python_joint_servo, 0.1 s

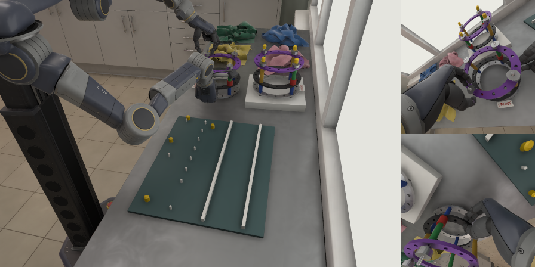R joints -4 53 -63 66 61 -63 153, 495 211 52, 12 94 -31, -4 -31 -95, 0, tips 15 39 123, 23 54 125, 6 53 126, -10 43 56, -22 42 51. L joints 85 98 -100 112 70 -47 41, 457 359 146, 0 0 -100, -100 -7 0, 35, tips 15 -22 124, 24 -71 125, 6 -72 125, -10 -41 66, -22 -40 59. Torso joints 658. Base. Camera 548 -823 641, -9 78 -62, 100 8 -4
right.servo_j([-0.072, 0.926, -1.099, 1.148, 1.061, -1.098, 2.664])
right.gripper.move(0.000)
right.move_thumb(0.015, 0.039, 0.123)
right.move_index(0.023, 0.054, 0.125)
right.move_middle(0.006, 0.053, 0.126)
right.move_ring(-0.010, 0.043, 0.056)
right.move_little(-0.022, 0.042, 0.051)
left.servo_j([1.489, 1.717, -1.746, 1.955, 1.220, -0.824, 0.723])
left.gripper.move(0.035)
left.move_thumb(0.015, -0.022, 0.124)
left.move_index(0.024, -0.071, 0.125)
left.move_middle(0.006, -0.072, 0.125)
left.move_ring(-0.010, -0.041, 0.066)
left.move_little(-0.022, -0.040, 0.059)
torso.move(0.658)
base.move(0.000, 0.000, 0.000)

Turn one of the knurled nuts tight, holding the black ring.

right.servo_j([-0.073, 0.929, -1.098, 1.145, 1.064, -1.101, 2.662])
right.move_thumb(0.016, 0.064, 0.112)
right.move_index(0.022, 0.045, 0.121)
right.move_middle(0.004, 0.028, 0.107)
left.servo_j([1.387, 1.706, -1.735, 2.002, 1.004, -1.083, 1.241])
left.move_thumb(0.016, -0.021, 0.124)
left.move_middle(0.006, -0.071, 0.125)
left.move_ring(-0.010, -0.040, 0.066)
left.move_little(-0.021, -0.040, 0.059)
